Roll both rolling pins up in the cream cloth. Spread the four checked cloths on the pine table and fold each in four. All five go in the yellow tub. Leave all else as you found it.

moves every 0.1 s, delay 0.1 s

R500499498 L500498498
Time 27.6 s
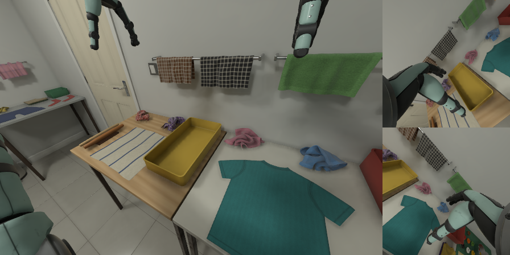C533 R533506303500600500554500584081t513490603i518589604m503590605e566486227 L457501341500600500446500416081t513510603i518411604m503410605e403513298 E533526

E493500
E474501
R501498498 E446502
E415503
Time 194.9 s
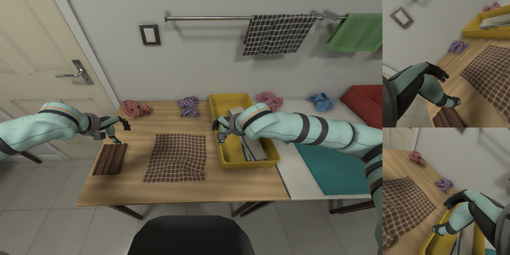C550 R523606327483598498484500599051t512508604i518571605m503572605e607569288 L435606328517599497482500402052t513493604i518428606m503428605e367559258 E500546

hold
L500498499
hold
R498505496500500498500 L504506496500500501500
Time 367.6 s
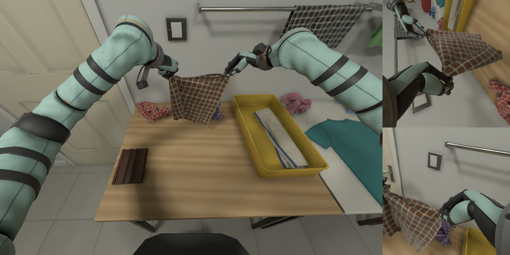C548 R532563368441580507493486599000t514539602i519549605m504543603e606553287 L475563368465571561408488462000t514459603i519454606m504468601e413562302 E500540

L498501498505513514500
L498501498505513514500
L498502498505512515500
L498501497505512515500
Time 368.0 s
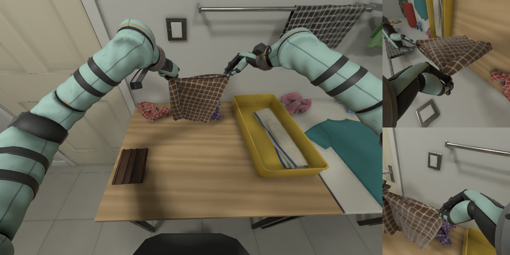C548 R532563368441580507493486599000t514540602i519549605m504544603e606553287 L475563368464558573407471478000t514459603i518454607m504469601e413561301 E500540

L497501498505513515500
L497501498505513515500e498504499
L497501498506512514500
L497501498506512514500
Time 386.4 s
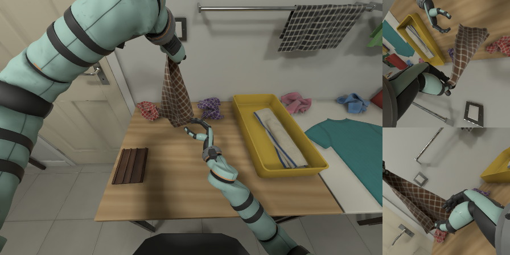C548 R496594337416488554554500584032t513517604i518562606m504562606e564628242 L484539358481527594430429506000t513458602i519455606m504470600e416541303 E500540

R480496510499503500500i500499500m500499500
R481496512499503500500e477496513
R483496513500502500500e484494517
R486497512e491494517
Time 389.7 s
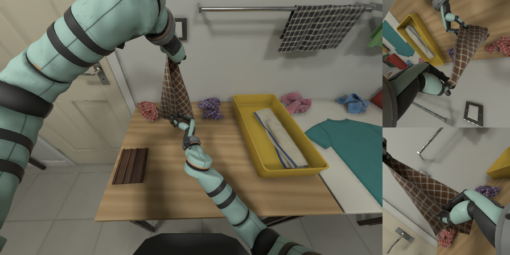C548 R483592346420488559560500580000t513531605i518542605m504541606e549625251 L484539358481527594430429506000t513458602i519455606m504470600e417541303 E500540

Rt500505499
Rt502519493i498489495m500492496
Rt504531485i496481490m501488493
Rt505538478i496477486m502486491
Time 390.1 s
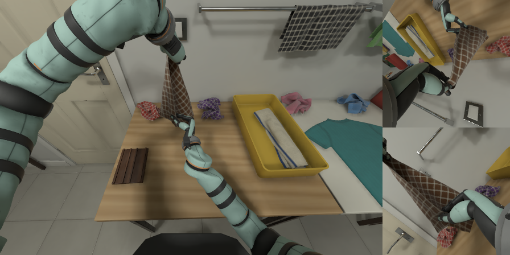C548 R483592346420488559560500580000t512532606i517539604m503539606e549625251 L484539358481527594430429506000t513458602i519455606m504470600e417541303 E500540

hold
hold
hold
hold
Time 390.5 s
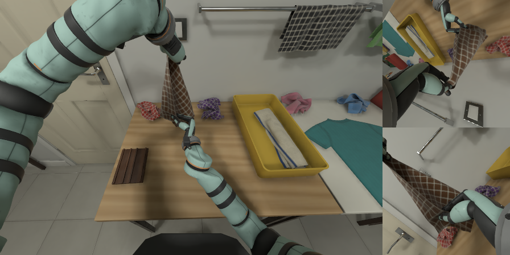C548 R483592346420488559560500580000t512534605i518539604m503537605e549625251 L484539358481527594430429506000t513458602i519455606m504470600e417541303 E500540

hold
hold
hold
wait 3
R503497500500499498500 L501499499499498498500
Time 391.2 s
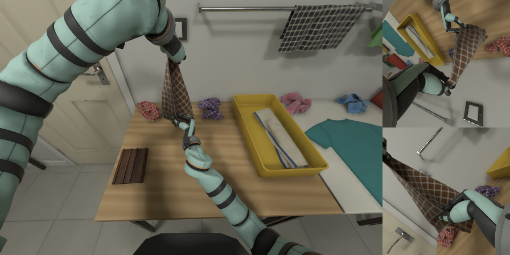C548 R483592346420488559560500580000t512534605i518539604m503537605e549625251 L484539358481527594430429506000t513458602i519455606m504470600e417541303 E500540

R506495501500498496500 L501500499498496495500
R510494502500498495500 L500501500498494492500
R512492503499497493500 L500502501497492491500
R512491503499497492500 L499502501497492490500
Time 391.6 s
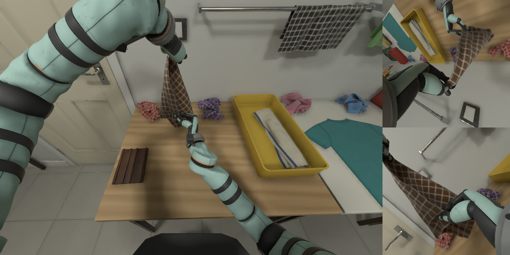C548 R486591347418494557557497582000t512534605i518539604m503537605e554624254 L484540358477532592423436503000t513458602i519455606m504470600e417542303 E500540

R512491503499497492500 L499502500497492490500
R512491503499497492500 L498502500496492490500
R512491503500497492500 L498501500496492490500e502506501
R512491503500497491500 L498501501497491490500
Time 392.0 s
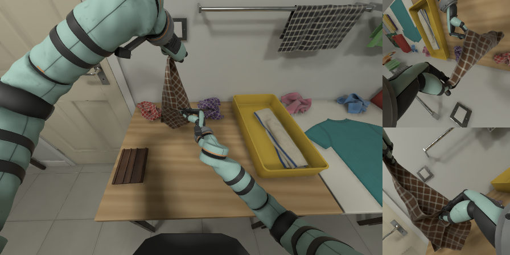C548 R491588349415505553552491585000t512534605i518539605m503537605e564621261 L483542359471541586415448496000t513458602i519455606m504470600e416543303 E500540

R513491503499497491500 L498502501497491490500
R513491503499497492500 L497503501496492490500
R513491503499498491500 L496502501496492490500
R514491503499498491500 L495501500496492490500
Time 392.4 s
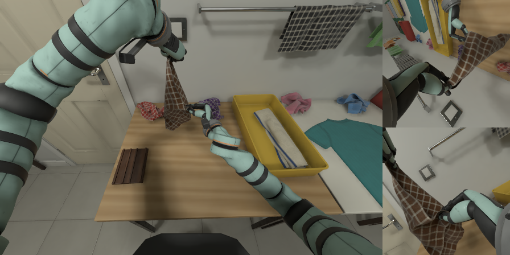C548 R497585351415517549547486587000t512534605i518539605m503537605e575615268 L482544360467551580409461487000t513458602i519455606m504470600e416545303 E500540

R514491503499497491500e524480516 L495502500497492490500
R513491503499497491500e524478515 L496502501497491490500
R513491503499498491500e521479513 L496502501496491490500
R513491503499497491500 L496501500496492490500
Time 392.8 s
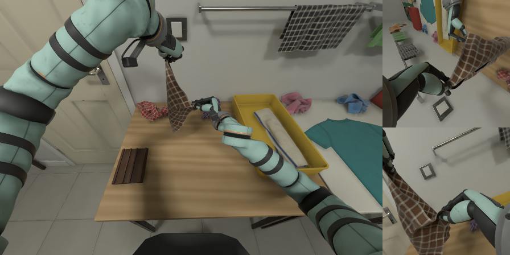C548 R503583352416530545541481589000t512534605i518539605m503537605e585607274 L480545360465560572406475476000t513458602i519455606m504470600e414546303 E500540

R512492503499497491500 L496502500496492490500
R512491503500498491500 L496502501496492490500
R512491503500498491500 L496502501496492490500
R512491503499498490500 L496502501497491490500
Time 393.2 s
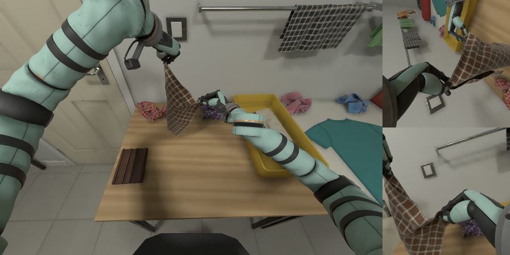C548 R509580354419542542535477591000t512534605i518539605m503537605e593598278 L478547361467570563407487466000t513458602i519455606m504470600e413547302 E500540

R511491503499498490500 L496502501497491490500
R510491503499498491500 L497502501496492490500
R510491503499498491500 L497502501496492490500
R509491503499497491500 L497502500496491490500
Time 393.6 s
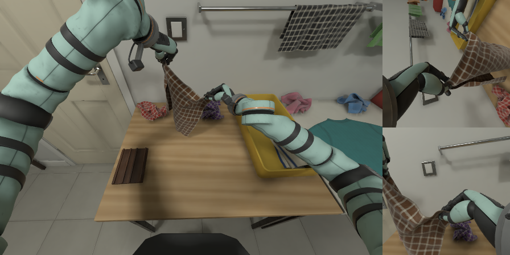C548 R514577355425554539529474592000t512535605i518539605m503537605e599588281 L477549362471579555411499454000t513458602i519455606m504470600e411549302 E500540

R508491503499497491500 L497502500496491490500
R508491502499498491500 L497502501496492490500
R508492502499498491500e506478505 L497502501497492490500
R507492503498498491500e505478505 L497502501497491491500
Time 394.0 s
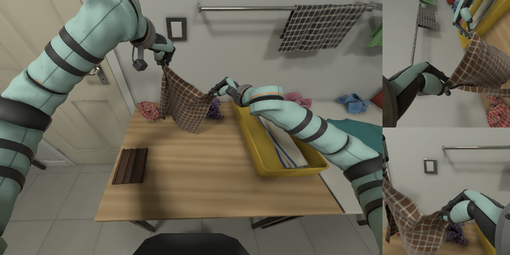C548 R518574357432564535521472594000t512535605i518539605m503537605e603578283 L476551362477586546419509442000t513458602i519455606m504470600e410550301 E500540

R506492503498498492500e503480505 L498502501496491491500
R505491503499498492500 L499503501496492490500
R505491503499498492500 L499503500496492490500
R505491503499498492500 L498502501496491490500
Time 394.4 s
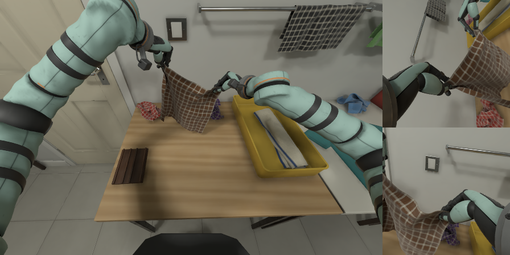C548 R521572359440573531515472595000t512535605i518540605m503537605e605569285 L475553363484591538429516432000t513458602i519455606m504471600e409552301 E500540

R504491502499498492500 L498502501496491490500
R504492502499498492500 L498502500496492490500
R504492503498498492500 L498502500497492490500
R504492503498498492500t505534480 L499503501497491491500
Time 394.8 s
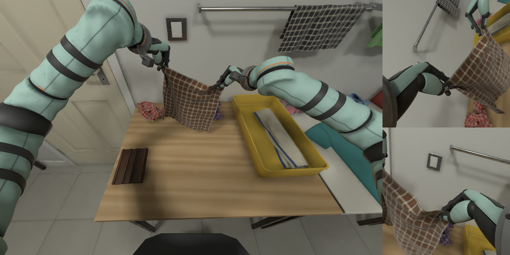C548 R523569360448581528508472596000t512535605i518540605m503537605e605563287 L475555364494595530441521422000t513458602i519455606m504471600e408554300 E500540

R503492502499497493500 L499503501496491491500
R504492503499497493500 L499503500496491490500
R504492503498498493500 L499502500496491490500
R504491503498498494500 L498502501496492490500
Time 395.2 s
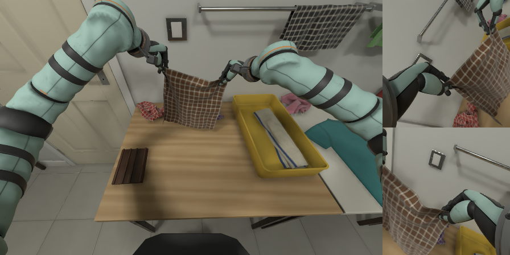C548 R525566362456587524502474597000t512535605i518540605m503537605e604557289 L475557364504597524456523413000t513458602i519455606m504471600e408556300 E500540

R504491502499497494500 L498503501496492490500
R504492502499497494500 L498503500496491491500
R504492503499497494500 L498503500497491491500
R504492503498497494500 L498503500497491490500
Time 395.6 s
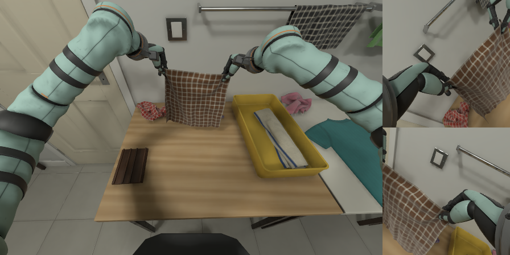C548 R527564364463591520496477597000t512535605i518540605m503537605e603553290 L475559365514597519470523407000t513457602i519455606m504471600e407558299 E500540

R504492502498498495500 L498502500496491491500
R503494501499498496500 L498502500497493493500
R502495501500498497500 L499501500498495494500
hold
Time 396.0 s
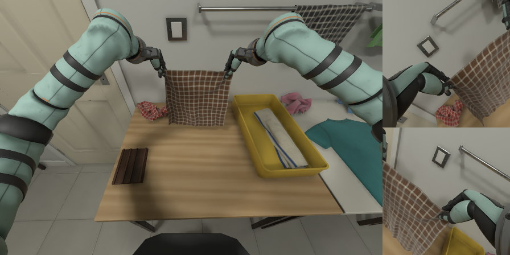C548 R529561365470594516490480597000t512535605i518540605m503537605e601550291 L474561366526595517486521403000t513457602i519455606m504471600e406560299 E500540

hold
hold
hold
hold
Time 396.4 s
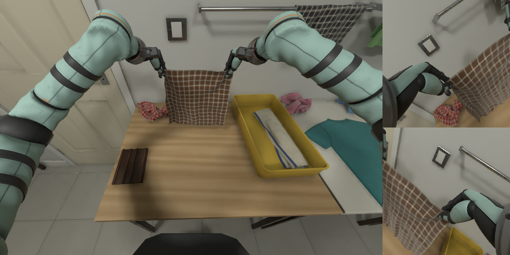C548 R530561365470594516489480597000t512535605i518540605m503537605e601549291 L474561366527595516487520403000t513457602i519455606m504471600e406560298 E500540

R499498498
hold
hold
hold
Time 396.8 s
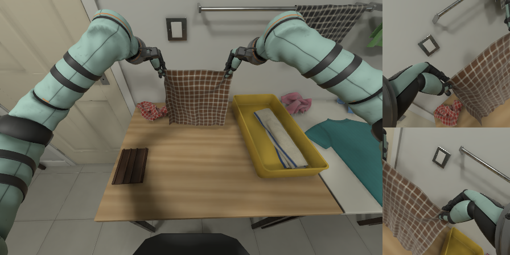C548 R529561365470594516490480597000t512535605i518540605m503537605e601549291 L474561366527595516487520403000t513457602i519455606m504471600e406560298 E500540

hold
hold
hold
hold
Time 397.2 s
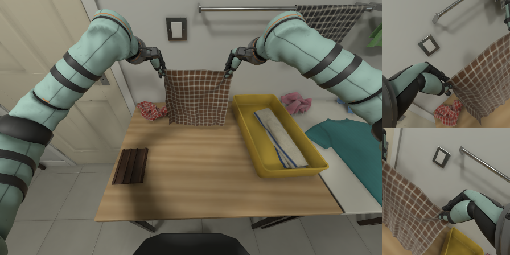C548 R529561365470594516490480597000t512535605i518540605m503537605e601549291 L474561366527595516487520403000t513457602i519455606m504471600e406560298 E500540

hold
hold
R502503509502500500500 L500503509502499499500
R504508521504501499500 L500509520504498499500
R506514525505502499500 L500515525505498499500
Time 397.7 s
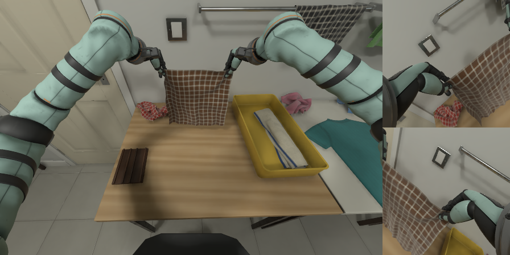C548 R530561367470594518490478597000t512535605i518540605m503537605e600550292 L474561368527595518488522403000t513457602i519455606m504471600e406561299 E500540

R506519524506502499500 L500519524506499499500
R504521514506501499500 L500521514506499499500
R502522502504500499500 L500522502
R501524488502500498500 L500523488502501500500
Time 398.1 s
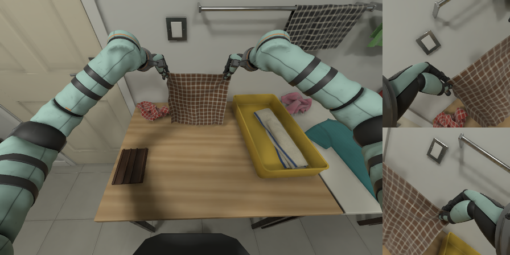C548 R532570377472593525491471595000t512535605i518540605m503537605e598556293 L475570377528593525490529405000t513457602i519455606m504471600e409568298 E500540

R501525477502499498500 L500525478502503501500
R500525474 L499525474501504502500
R500526475501499498500 L499525475501505501500
R500526476 L499525476501505501500
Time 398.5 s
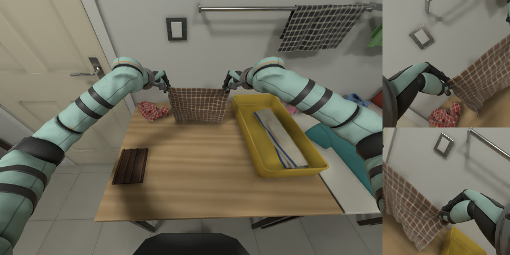C548 R532581370473592528490469594000t512535605i518540605m503537605e603563288 L475582370528592526486531406000t513457602i519455606m504471600e405576294 E500540

R500525476500498498500 L499525476501505502500
R501525476501498497500 L500525476501505502500
R500524475501498497500e509512488 L499525475501505501500
R500524475501498498500e508512488 L499525475501506501500
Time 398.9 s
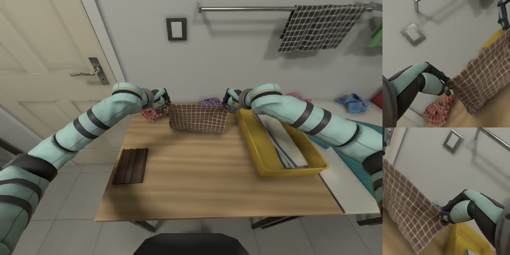C548 R532594360476593529487468594000t512535605i518540605m503537605e607570283 L475593360528592526478533408000t513457602i519455606m504470600e399584287 E500540

R500524475501498498500e507514487 L499524475501506502500
R500524475501498498500e506515487 L499523475501505502500
R501523475501499497500e506515487 L499523474501505502500
R501524474501499497500e505515486 L499524474501506502500
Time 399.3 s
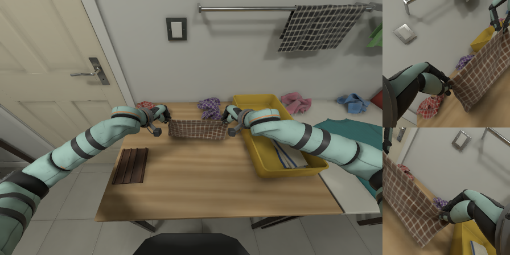C548 R532605349478593530483466593000t512535605i518540605m503537605e611576277 L475605350528593526470534411000t513457602i519455606m504470600e395591279 E500540

R500524474502498498500 L499524474501506501500
R500523474502498498500 L499523474502506501500
R501523474501498497500 L499523474502506502500
R501523474501498497500 L499523473501506502500
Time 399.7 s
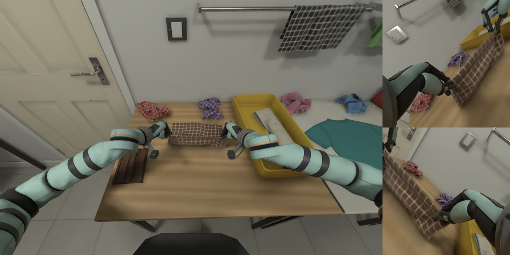C548 R532616338480593532480464591000t513535605i518540605m503537605e613584270 L475616339528592526462536415000t513457602i519455606m504470601e391597270 E500540

R501522473501498497500 L499522473501506501500
R501521472501498497500 L500520472502505501500
R501520471501499498500e503512482 L500519471502504501500
R500518470501499498500e503511481 L499517469501504501500
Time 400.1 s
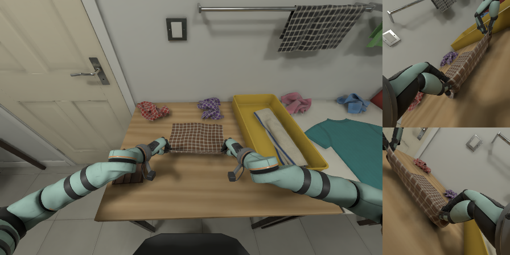C548 R532626326483593533476464590000t513536604i518540605m503537605e614590262 L475626327528592526455537419000t513457602i519455606m504470601e388601260 E500540

R501515470501499498500e503511480 L499515469501504501500
R501512475501499499500e503508483 L499512475501503501500
R501508482 L499508482500502501500
R501503491500500499500 L499503490
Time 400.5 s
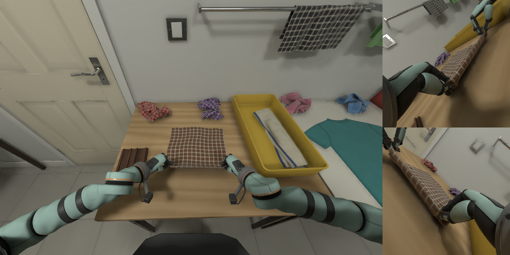C548 R532633314484592534474462589000t513536604i518540605m503537605e615595253 L475633315529592527450538422000t513457602i519455606m504470601e386605250 E500540

R501501497
hold
hold
E500501
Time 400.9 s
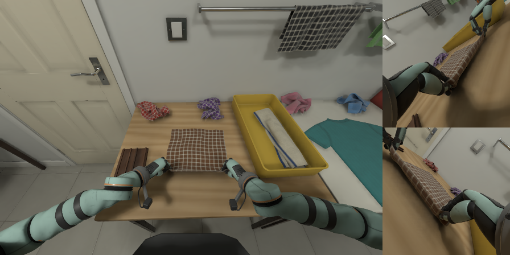C548 R532634312484593534474462589000t513536604i518540605m503537605e616596251 L475634312528592526449537422000t513457602i519455606m504470601e385605248 E500540

E500510
E500521
E500525
hold
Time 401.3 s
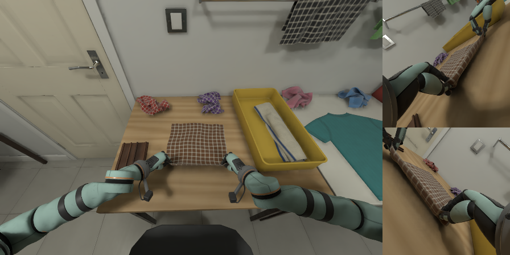C551 R532633313484593534474462589000t513536604i518540605m503537605e616595252 L475633313528592526449537422000t513457602i519455606m504470601e385604248 E500543

hold
hold
hold
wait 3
R500492502499500500500 L499491502499499500500
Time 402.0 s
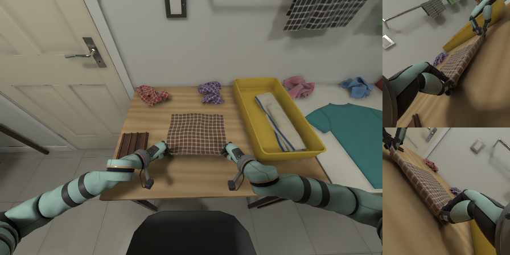C553 R532632313484593534474462589000t513536604i518540605m503537605e616594253 L475632314528592526449537422000t513457602i519455606m504470601e385603249 E500546

R500484504498501501500 L499483505498497500500
R501477508497501501500 L500478508497495500500
R501474512496501501500 L501474511496494500500
R500475515495502501500e500483522 L501475515495494500500
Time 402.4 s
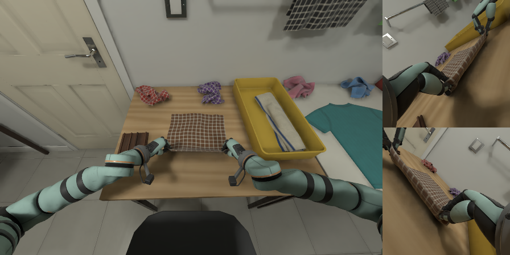C553 R532627315483593532475465590000t513536604i518540605m503537605e616592256 L475627316528593524453535419000t513457602i519455606m504470601e386603252 E500546

R500478517494502500500 L501478517494494500500
R501480520493501499500 L501480520493494501500
R501482522492501499500 L502482522492495502500
R501483525490502499500 L502483525491495503500
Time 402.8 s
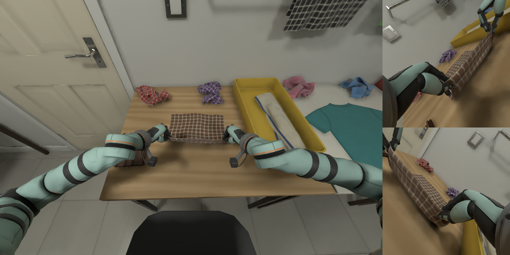C553 R532618323483596523478473594000t513536604i518540605m503537605e615584265 L475618324525595518461527412000t513457602i519455606m504470600e390600264 E500546

R502485527489502499500 L502485528490495503500
R502488528489501499500 L502488528490495503500
R502492528489501498500 L502492528490495503500
R501497527490501498500 L502497528490495503500
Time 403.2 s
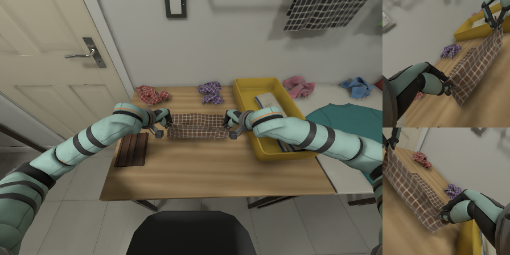C553 R533612334485599508480489597000t513536604i518541605m503537605e612576276 L476612335520598505467511406000t513457602i519455606m504470600e396593278 E500546

R501501526490501498500 L501501527490495503500
R501506526490501498500 L501506527490495503500
R502510526490501498500 L502510527490495503500
R502513525490501498500 L501513526490496503500
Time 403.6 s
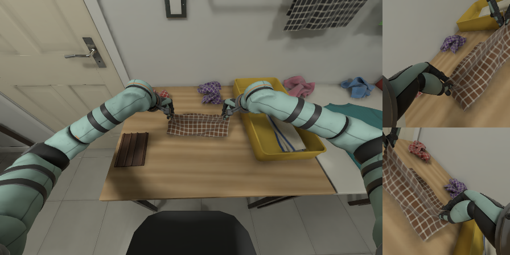C553 R533613346488599491481506598000t513536604i518541605m503537605e605572284 L477613347515598490474494404000t513457602i519455606m504470600e404587289 E500546

R501515524490501498500 L501515524491497502500
R501516522491501498500 L501517522492498502500
R501517519492500498500 L500518520492499502500
R501520516493500498500 L500520517493499502500
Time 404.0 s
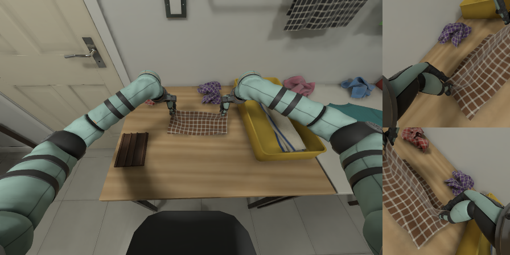C553 R534620357490596475482523596000t513536604i518541605m503537605e595573291 L478620358513596475479478405000t513457602i519455606m504470600e415584295 E500546

R501522514494500499500 L500521515494499501500
R501519510495500499500 L500519511495499501500
R501514506497500499500 L500514507497500501500
R500507502499500499500 L499507503
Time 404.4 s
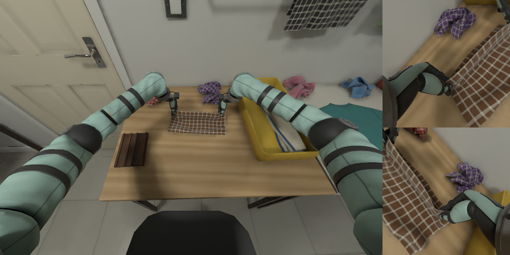C554 R535629363491593465483533593000t513536604i518541605m503537605e586575296 L478629365511593465480467408000t513457602i519455606m504470600e425583298 E500546

hold
hold
hold
hold
